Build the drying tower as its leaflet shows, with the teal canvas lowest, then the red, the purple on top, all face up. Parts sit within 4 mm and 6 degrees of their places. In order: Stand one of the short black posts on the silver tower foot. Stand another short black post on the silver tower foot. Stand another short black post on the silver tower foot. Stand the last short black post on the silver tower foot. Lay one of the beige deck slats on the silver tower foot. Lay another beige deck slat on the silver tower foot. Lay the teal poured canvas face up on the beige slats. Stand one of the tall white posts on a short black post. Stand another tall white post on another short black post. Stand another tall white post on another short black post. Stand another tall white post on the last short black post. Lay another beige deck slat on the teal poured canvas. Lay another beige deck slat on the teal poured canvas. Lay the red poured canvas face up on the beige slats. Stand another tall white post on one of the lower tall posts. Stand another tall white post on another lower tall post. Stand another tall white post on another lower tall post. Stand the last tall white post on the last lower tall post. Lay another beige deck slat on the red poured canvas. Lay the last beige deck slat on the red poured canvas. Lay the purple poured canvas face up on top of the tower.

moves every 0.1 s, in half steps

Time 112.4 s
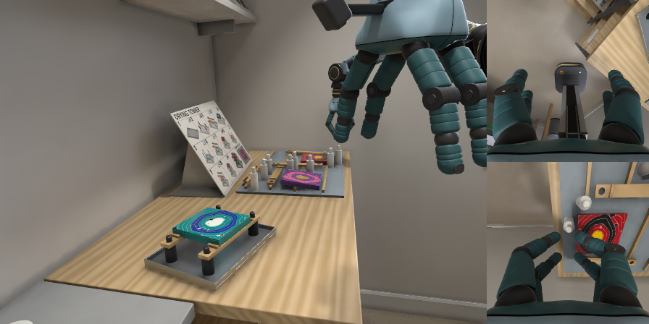C515 R589557562500600500404500528020t518482631i519518631m481518631r481482631e623480498 L536514330500600500467500594112t519566631i519434631m481434631r481566631e596475287

hold
hold
hold
hold
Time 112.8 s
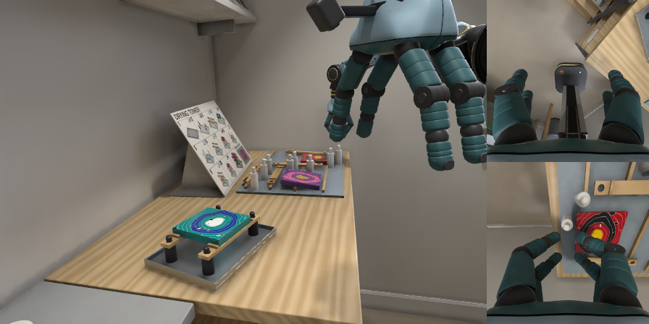C515 R589558563500600500404500528020t518482631i519518631m481518631r481482631e623480498 L535514331500600500467500594112t519566631i519434631m481434631r481566631e596475287

hold
hold
hold
hold
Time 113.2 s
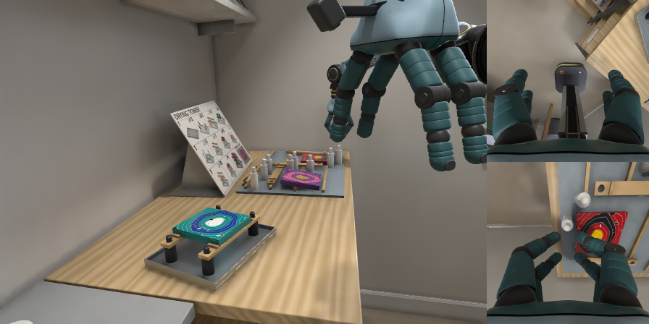C515 R589558563500600500404500528020t518482631i519518631m481518631r481482631e623480498 L535514331500600500467500594112t519566631i519434631m481434631r481566631e596475287

hold
hold
hold
hold
R503514500
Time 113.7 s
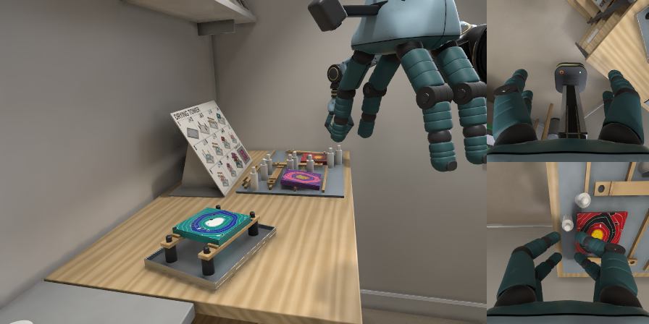C515 R589558563500600500404500528020t518482631i519518631m481518631r481482631e623480498 L535514331500600500467500594112t519566631i519434631m481434631r481566631e596475287

R504530502
R504546502
R503554500
R503550500
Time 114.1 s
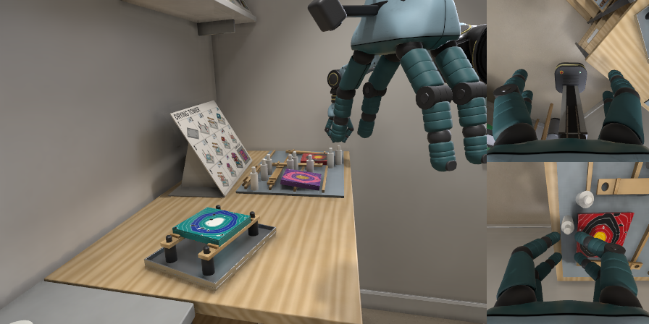C515 R589563563500600500404500528020t518482631i519518631m481518631r481482631e622483499 L535514331500600500467500594112t519566631i519434631m481434631r481566631e596475287

R502540499
hold
R503510498
hold
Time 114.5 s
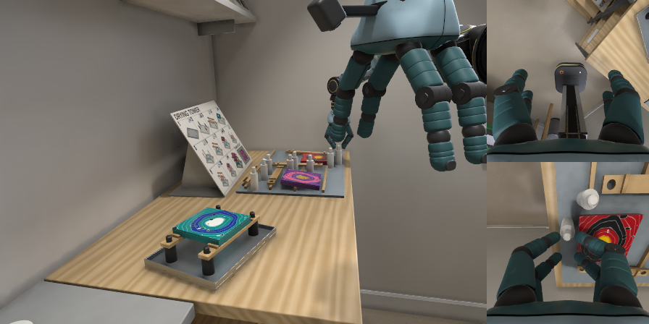C515 R589569564500600500404500528020t518482631i519518631m481518631r481482631e621486499 L535514331500600500467500594112t519566631i519434631m481434631r481566631e596475287

Rt500505500i500495500m500495500r500505500
hold
Rt500505500i500495500r500505500
Rt500505500i500495500m500495500r500505500
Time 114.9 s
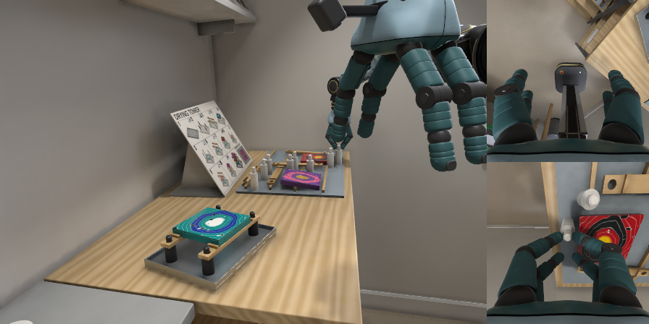C515 R589569564500600500404500528011t518486631i519513631m481514631r481487631e621486499 L535514331500600500467500594112t519566631i519434631m481434631r481566631e596475287

Rt500504499i500495498m500495498r500506498
Rt500507497i500488495m500489496r500512495
Rt500510495i500483492m500485493r500515492
hold
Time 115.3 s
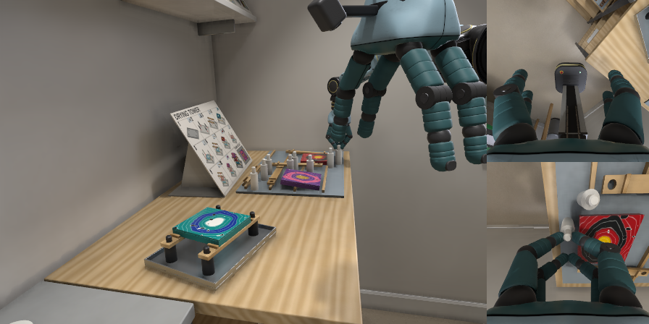C515 R589569564500600500404500528007t518489631i519512631m481507629r481494629e621486499 L535514331500600500467500594112t519566631i519434631m481434631r481566631e596475287

Rt500511495i500482492m500488494r500512494
Rr500511495
hold
hold
R502474499
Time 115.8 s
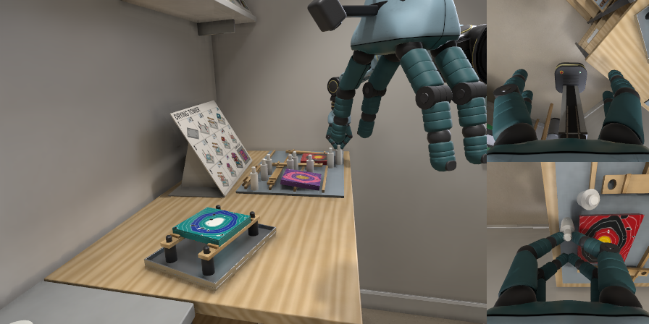C515 R589569564500600500404500528006t518489630i519511631m481506629r481495629e621486499 L535514331500600500467500594112t519566631i519434631m481434631r481566631e596475287

R500446497
R497404495
R486374488i500482491m500488494r500512494
R451374469t500511495i500481490m500487493r500513493
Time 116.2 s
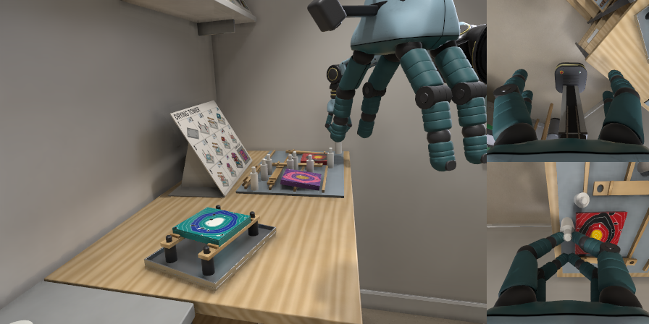C515 R588556563500600500404500528006t518489630i519511631m481506629r481495629e623481498 L535514331500600500467500594112t519566631i519434631m481434631r481566631e596475287

R411394448i500481491e482440486
R374432430e461454491
R352466419
R341488411
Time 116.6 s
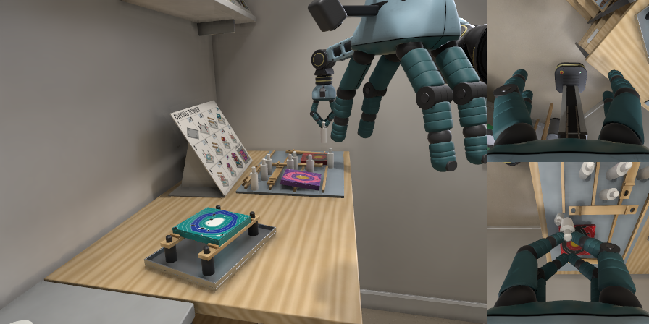C515 R569545553500600500404500528006t518489630i519511630m481506629r481495629e619472496 L535514331500600500467500594112t519566631i519434631m481434631r481566631e596475287

R339496408
R339498408
R339498408
R340500405
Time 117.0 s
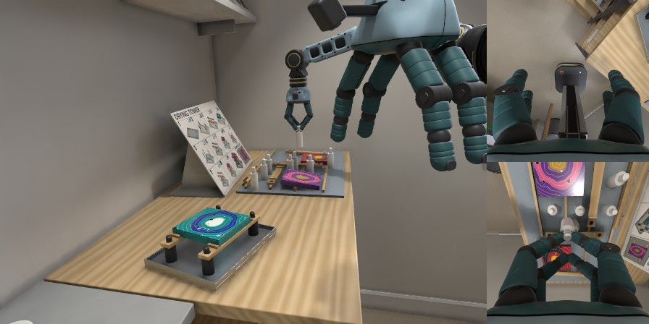C515 R545545540501600500404501528006t518489630i519511630m481506629r481495629e608473497 L535514331500600500467500594112t519566631i519434631m481434631r481566631e596474287

R343502403
R348502397
R354502391
R361500383
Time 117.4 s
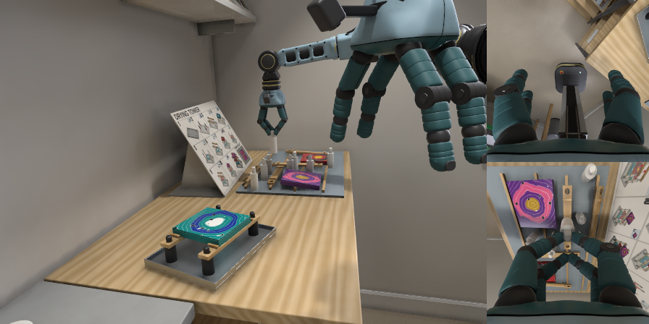C515 R521545524501600500404501528006t518489630i519511630m481506629r481495629e594482497 L535514331500600500467500594112t519566631i519434631m481434631r481566631e596474287

R368502376
R378502366
R386502357
R398498346
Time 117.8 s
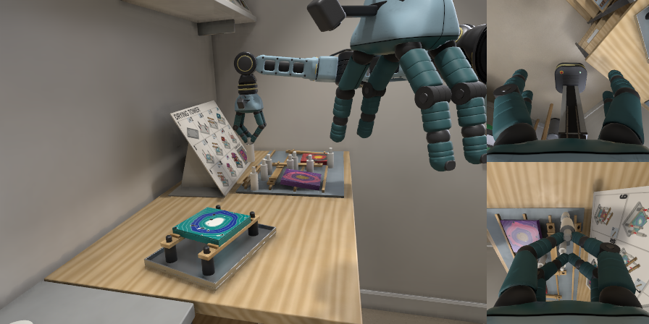C515 R502546505501600499404501528006t518489630i519511630m481506629r481495629e579499491 L535514331500600500467500594112t519566631i519434631m481434631r481566631e596474287

R409494337
R422494327
R435494323
R452496318
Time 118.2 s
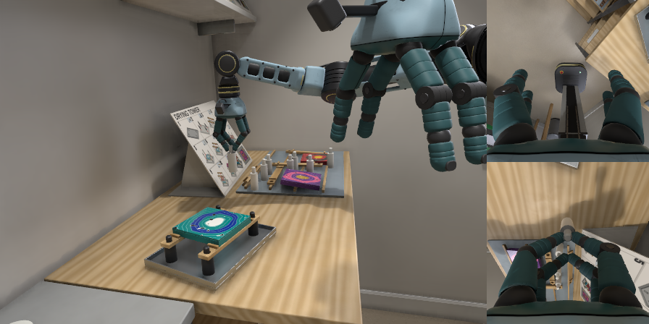C515 R490546479501600500404501529006t518489630i519511630m481506629r481495629e566507480 L535514331500600500467500594112t519566631i519434631m481434631r481566631e596474286

R466496318
R477496315
R481498315
R486498314
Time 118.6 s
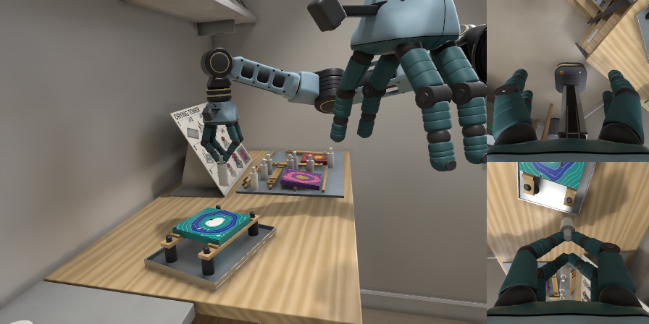C515 R486546455500600500404500529006t518489630i519511630m481506629r481495629e558512469 L535514331500600500467500594112t519566631i519434631m481434631r481566631e596474287

R486500314e451510407
R486502314e453502399
R487506316
R488514320
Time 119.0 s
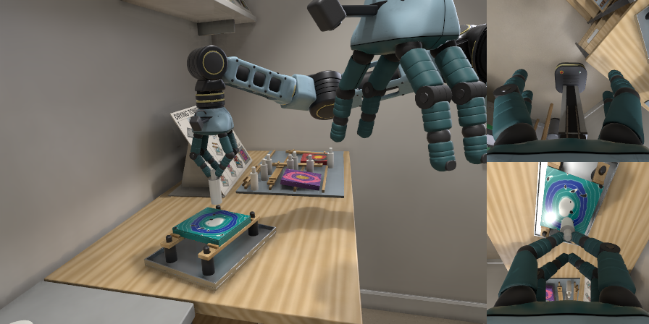C515 R483547424500600500404500528006t518489630i519511630m481506629r481495629e551513455 L535514331500600500467500594112t519566631i519434631m481434631r481566631e596474287

R487522330
R491524357
R495524389
R499516432
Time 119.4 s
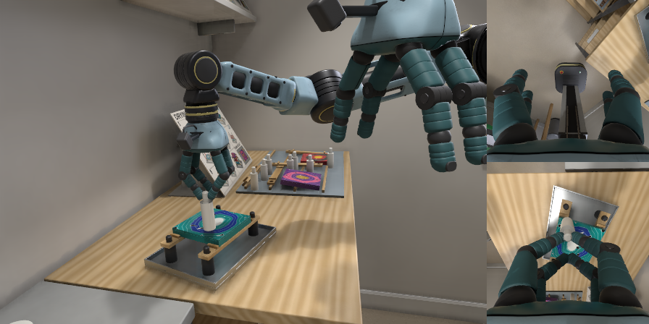C515 R481550404501600500404500529006t518489630i519511630m481506629r481495629e547512439 L535514331500600500467500594112t519566631i519434631m481434631r481566631e596474287

hold
hold
R502500496
hold
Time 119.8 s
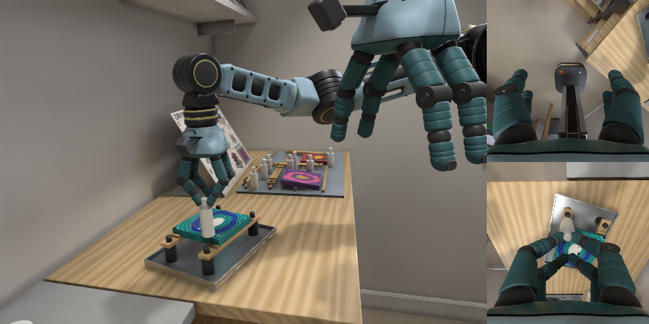C515 R481551400500600500404500528006t518489630i519511630m481506629r481495629e547512436 L535514331500600500467500594112t519566631i519434631m481434631r481566631e596474287

hold
hold
R502500496
R500502493
R499504491
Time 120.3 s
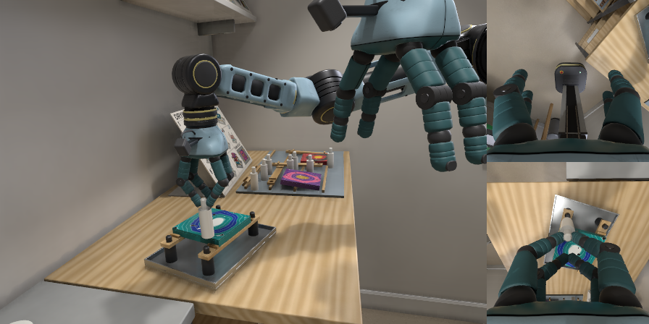C515 R480551399500600500404500528006t518489630i519511630m481506629r481495629e547512435 L535514331500600500467500594112t519566631i519434631m481434631r481566631e596474287

R497504490
R499506488
R499508488
R501510492
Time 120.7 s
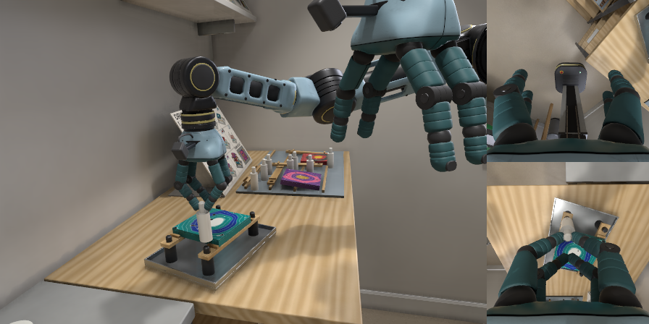C515 R479553397500600500404500528006t518489630i519511630m481506629r481495629e546512433 L535514331500600500467500594112t519566631i519434631m481434631r481566631e596474287

R501512494
R503514498
R503514498
R504514499
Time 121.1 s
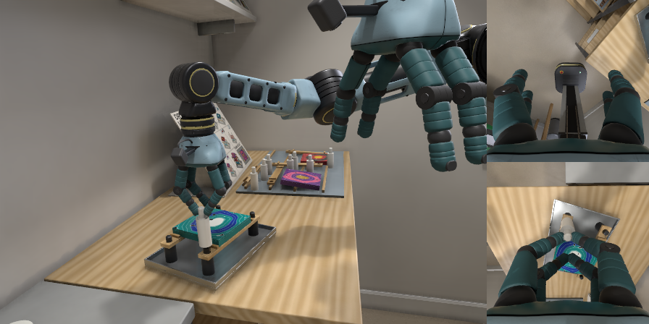C515 R479555397500600500404500528006t518489630i519511630m481506629r481495629e547512432 L535514331500600500467500594112t519566631i519434631m481434631r481566631e596474287

R503514500
R503514500
R503514500
R504514499
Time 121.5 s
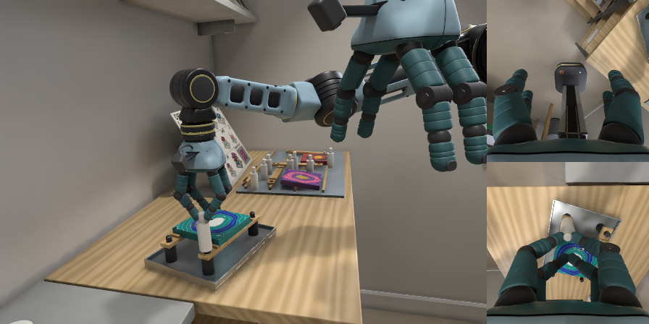C515 R479557397500600500404500528006t518489630i519511630m481506629r481495629e547513432 L535514331500600500467500594112t519566631i519434631m481434631r481566631e596474287

R504514499
hold
hold
hold
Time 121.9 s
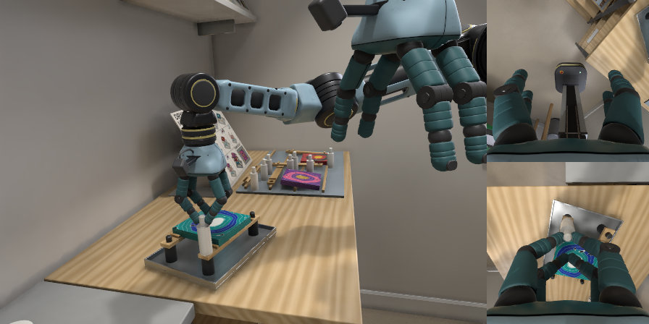C515 R479559397500600500404500528006t518489630i519511630m481506629r481495629e547514432 L536514331500600500467500594112t519566631i519434631m481434631r481566631e596474287

Rt500511496
hold
Ri499480491
R503498500
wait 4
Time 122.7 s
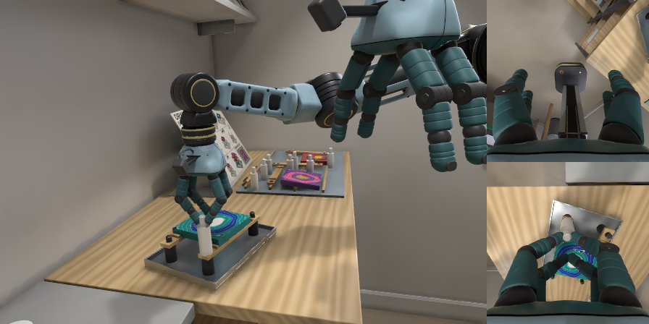C515 R479559397500600500404500528006t518489631i519510631m481506629r481495629e547514432 L535514331500600500467500594112t519566631i519434631m481434631r481566631e596474287

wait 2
Rm500488493r500512493
Ri500482491m500489494r500511494
Rt500505498i500491496m500496497r500504497
Rt500499500i500501500m500502500r500498500
Rt500498500i500502500m500505500r500495500
Rt500496500i500504500m500506501r500494501
Rt500492500i500509500m500510501r500489501
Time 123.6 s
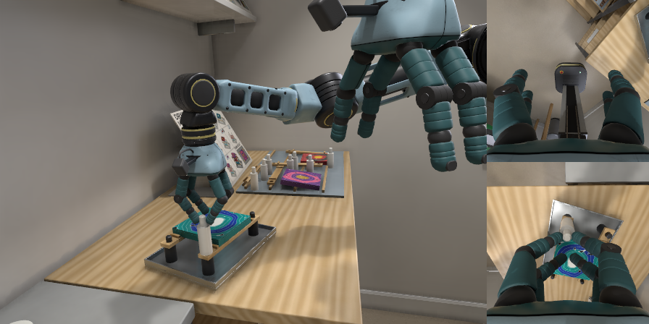C515 R479559397500600500404500528012t518485631i519514631m481511629r481490629e547514432 L535514331500600500467500594112t519566631i519434631m481434631r481566631e596474287

Rt500492500m500510502r500489502
Rt500496500i500506500r500491502
Ri500502500m500505501
R504484499r500497501
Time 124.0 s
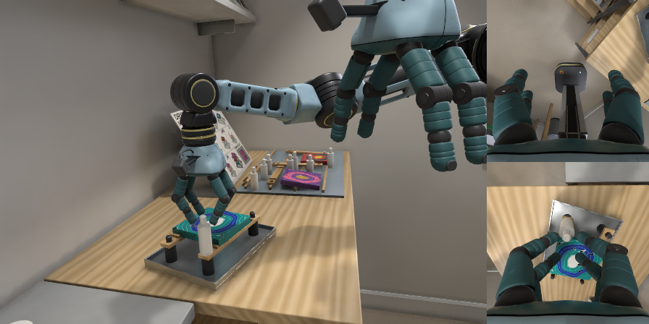C515 R479559397500600500404500528025t518479631i519520631m481519630r481481631e547514432 L535514331500600500467500594112t519566631i519434631m481434631r481566631e596474287

R503464500
R512442514
R527430538i500499500r500501500
R542438563t500501500i500497499m500498500r500503499
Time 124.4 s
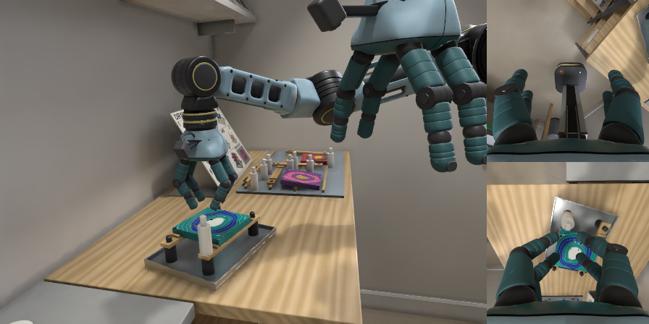C515 R481551399499600500404500528024t518480631i519520631m481521630r481480631e547513434 L535514331500600500467500594112t519566631i519434631m481434631r481566631e596474287

R553458585t500506498i500491497m500492498r500510497
R563480602t500502499i500497499m500498499r500503499e530516618
R571494617t500506498i500491497m500491497r500509497e541498640
R580502630t500500501i500499500m500498500r500501500e558484658
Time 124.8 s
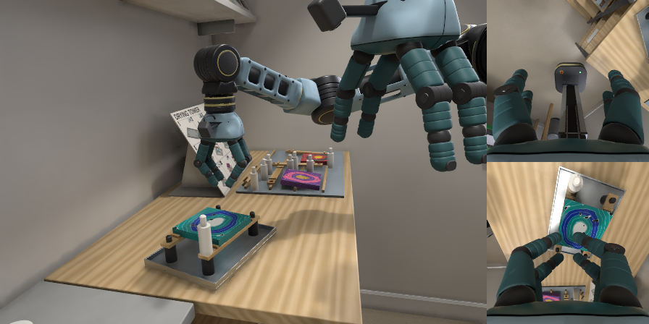C515 R489547414498600500404498528012t518485629i519513629m481514629r481487629e551515451 L535514331500600500467500594112t519566631i519434631m481434631r481566631e596474287

R590506640t500505499i500492498m500491498r500508498e573474659
R595506648t500497502i500506503m500505503r500494503
R599506653
R598504656r500493502
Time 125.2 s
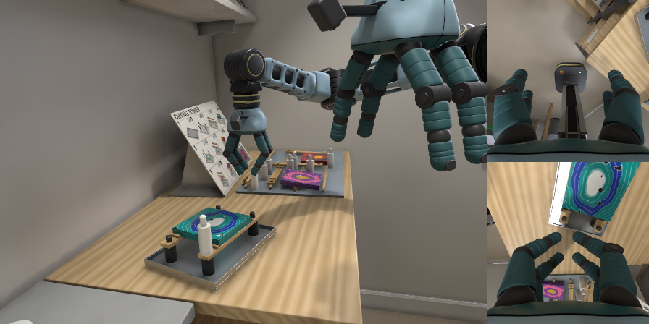C515 R502549437498600500404499528017t518483631i519516631m481516631r481484631e563511476 L535514331500600500467500594112t519566631i519434631m481434631r481566631e596474287

R598504656m500503501
R598502656
R598502656e636348578
R598500656e630344548
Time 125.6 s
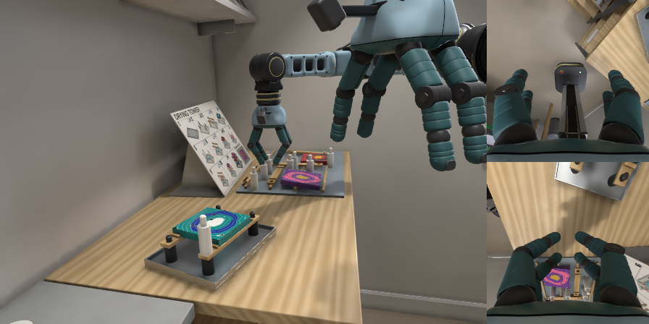C515 R516550460499600500404499528020t518482631i519518631m481518631r481482631e583495494 L535514331500600500467500594112t519566631i519434631m481434631r481566631e596474287

R598500656
R600502657
R598502659
R598504659
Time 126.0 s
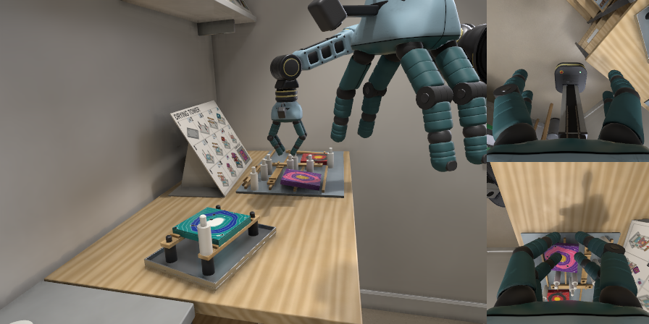C515 R531551484500600500404500528020t518482631i519518631m481518631r481482631e602474496 L535514331500600500467500594112t519566631i519434631m481434631r481566631e596474287

R597504657
R598504656
R598504656
R598506656
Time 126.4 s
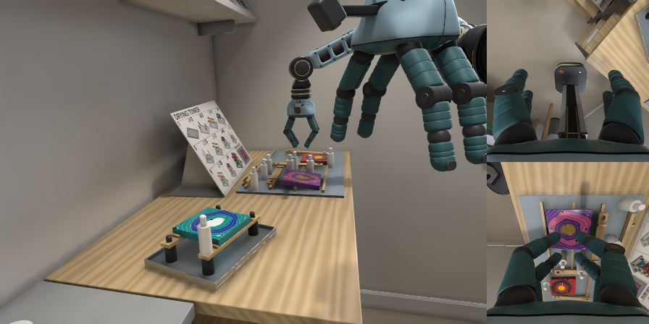C515 R545552508499600499404500528020t518482631i519518631m481518631r481482631e614468495 L535514331500600500467500594112t519566631i519434631m481434631r481566631e596474287

R597510654
R595516651
R591524646
R580528627
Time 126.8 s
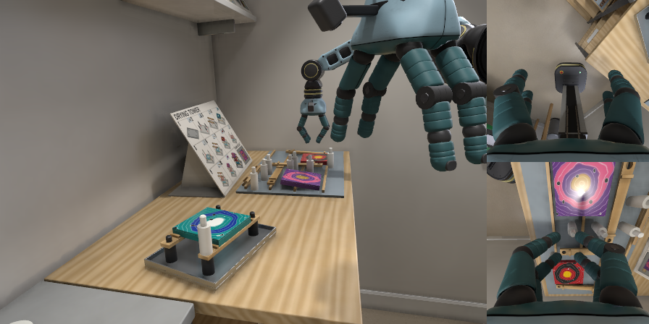C515 R559554531499600499404500528020t518482631i519518631m481518631r481482631e620470495 L535514331500600500467500594112t519566631i519434631m481434631r481566631e596474287

R565528601
R544522569
R525514539
R512506516
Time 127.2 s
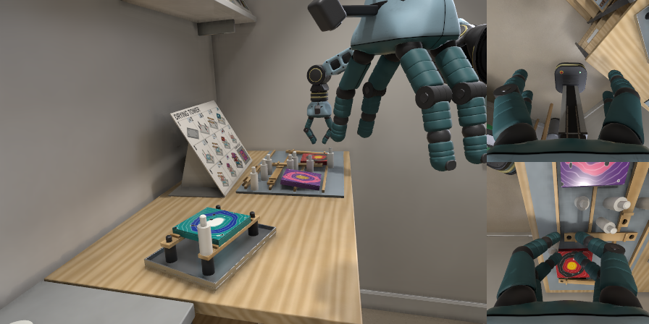C515 R565558542500600499404500528020t518482631i519518631m481518631r481482631e620473497 L535514331500600500467500594112t519566631i519434631m481434631r481566631e596474287

hold
hold
hold
hold
B504497500
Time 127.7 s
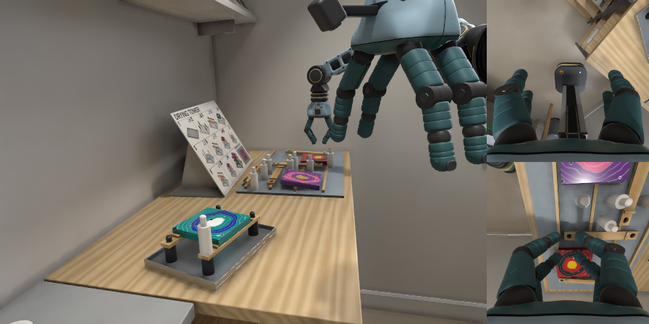C515 R566558542500600500404500528020t518482631i519518631m481518631r481482631e620474497 L535514331500600500467500594112t519566631i519434631m481434631r481566631e596474287

B515489500
B528479499
B537473499
B538472499
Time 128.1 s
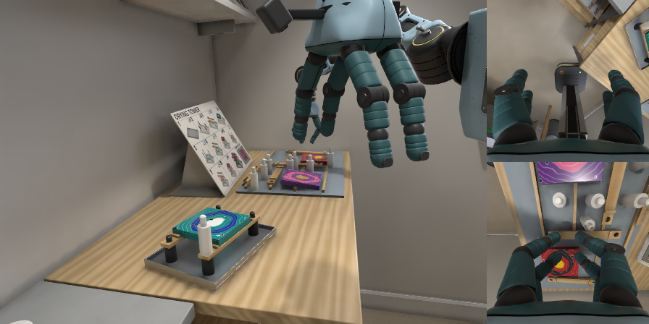C515 R552558547500600500404500529020t518482631i519518631m481518631r481482631e609474500 L522514335500600500467500594112t519566631i519434631m481434631r481566631e585474290

B531477500
B518486500
hold
hold
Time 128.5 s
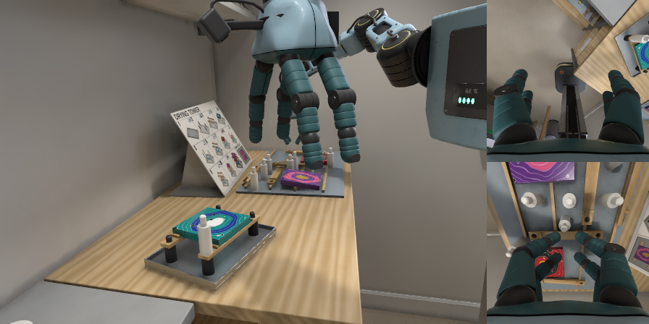C515 R543559549500600500404500529020t518482631i519518631m481518631r481482631e600473503 L512514338501600500467501594112t519566631i519434631m481434631r481566631e575474293

hold
hold
hold
hold
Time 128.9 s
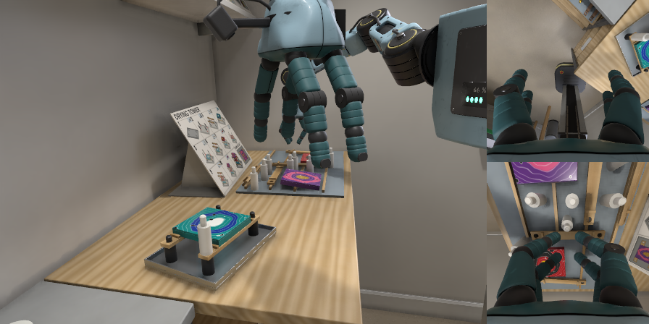C515 R544558549500600500404500529020t518482631i519518631m481518631r481482631e599474504 L513514338501600500467500594112t519566631i519434631m481434631r481566631e574475294

hold
hold
hold
hold
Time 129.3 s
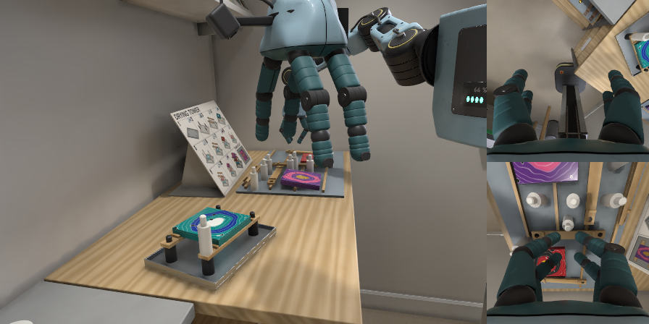C515 R545558549500600500404500529020t518482631i519518631m481518631r481482631e599474503 L514514338500600500467500594112t519566631i519434631m481434631r481566631e575474293

hold
R501516502
R504530502
R506546501
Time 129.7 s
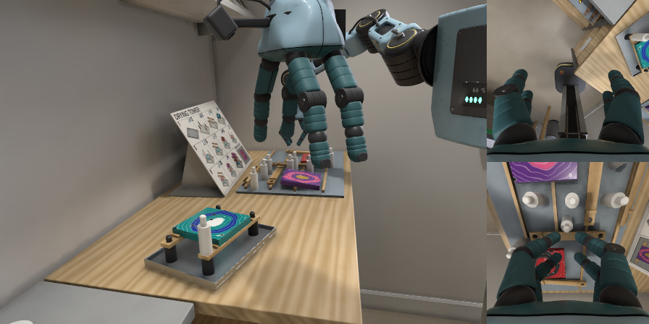C515 R545561549500600500404500529020t518482631i519518631m481518631r481482631e599474504 L514514338500600500467500594112t519566631i519434631m481434631r481566631e574474293

R506554501
R503550500
R503540500
R502524499
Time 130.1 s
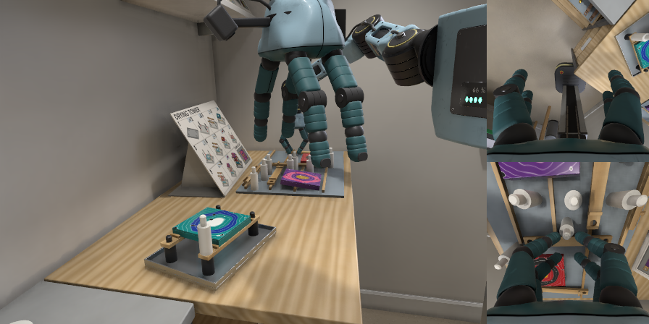C515 R545568550500600500404500529020t518482631i519518631m481518631r481482631e596478505 L514514338500600500467500594112t519566631i519434631m481434631r481566631e574474293

hold
hold
Rt500506500i500494500m500494500r500504501
hold
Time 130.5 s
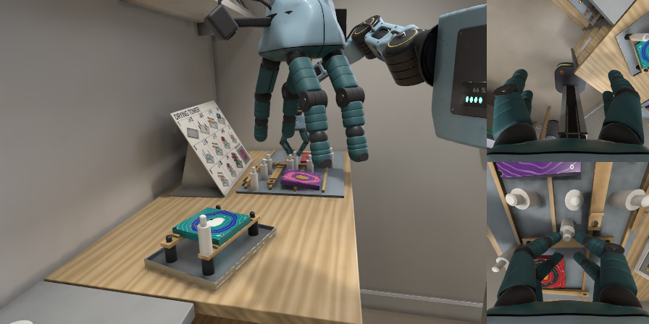C515 R545569550500600500404500529015t518485631i519516632m481515631r481484631e596478505 L514514338500600500467500594112t519566631i519434631m481434631r481566631e575474293

Rt500506500i500494500r500505500
Rt500502500i500498500
Rt500505498i500491497m500492497r500508497
Rt500510496i500484493m500486494r500514494
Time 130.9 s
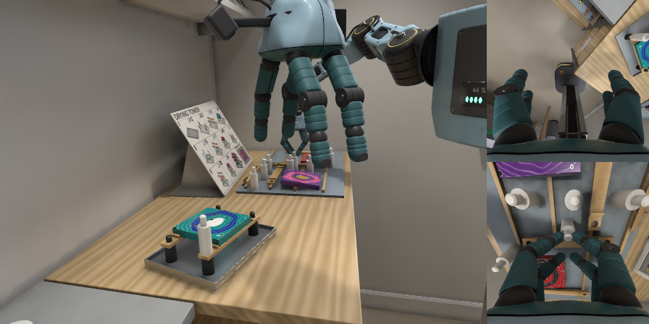C515 R545569550500600500404500529008t518488631i519512631m481509630r481490630e596478505 L514514338500600500467500594112t519566631i519434631m481434631r481566631e575474293

Rt500513494i500480490m500482491r500518491
Rm500487493r500513493
Rt500513494i500481491m500488494r500513494
Rm500488494
Ri500480491m500487494
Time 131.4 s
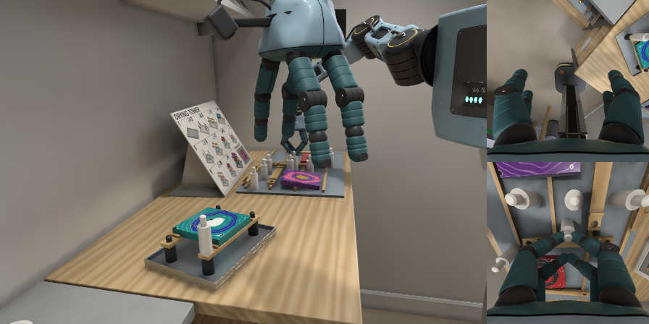C515 R545569550500600500404500529006t518489631i519511631m481505629r481494629e596478505 L514514338500600500467500594112t519566631i519434631m481434631r481566631e575474293

hold
hold
R502474499
R502444499t501512495i500481491m500489494r500511494
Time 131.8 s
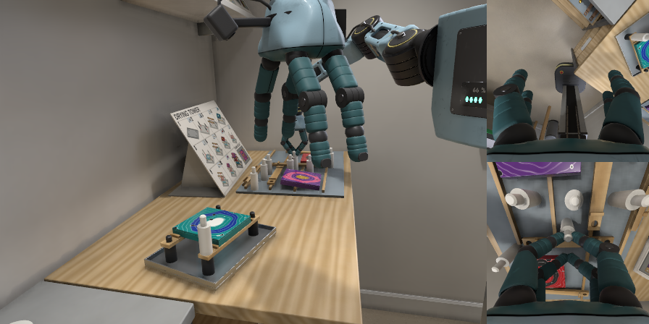C515 R545569550500600500404500529006t518489631i519511631m481505629r481494629e596478505 L514514338500600500467500594112t519566631i519434631m481434631r481566631e575474293

R500398493t501511495i500482491
R494368482t500511496i500483492m500490495r500510495
R474366450
R450388413
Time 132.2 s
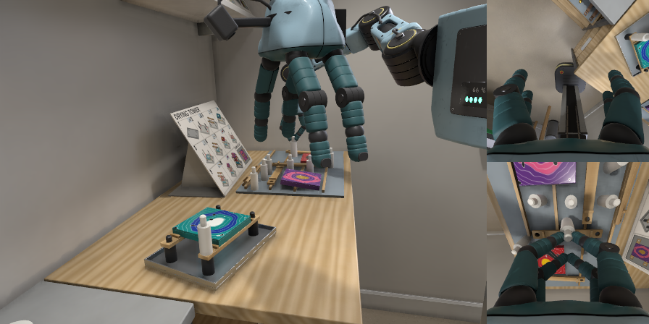C515 R543552548500600500404500529006t518489631i519511631m481505629r481494629e601472503 L514514338500600500467500594112t519566631i519434631m481434631r481566631e575474293

R428426377t500510495m500491495
R413462356t500509496i500485493m500492496r500508496
R405486342i500486494m500493497r500507497
R404498337i500485493m500492496r500508496
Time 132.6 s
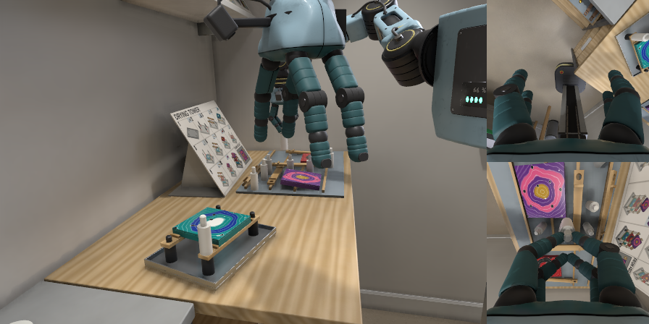C515 R531544528500600501404500529006t518489631i519512631m481505629r481494629e599466500 L514514338500600500467500594112t519566631i519434631m481434631r481566631e574474293

R403500336t500510496i500484492m500491495r500509495
R404502333
R404502333
R404504333t500511496i500483492m500490495r500510495
